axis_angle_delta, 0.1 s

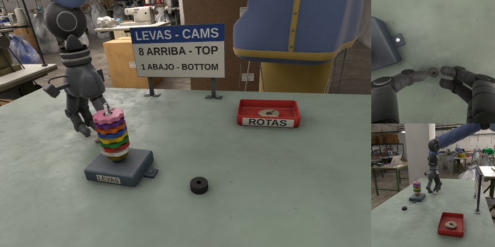R 833 -218 21, 0 0 -100, -6 -100 0, 28, tips 0 -26 159, 15 24 160, -15 25 160. Camera 1140 293 315, -70 -54 -46, -58 81 -8

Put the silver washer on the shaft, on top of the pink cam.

position: -0.1 0.0 -0.9; rotation: 0.24 -0.93 0.28 0.1; gripper: 2.8; thumb: 0.0 0.0 0.0; index: 0.0 0.0 0.0; middle: 0.0 0.0 0.0
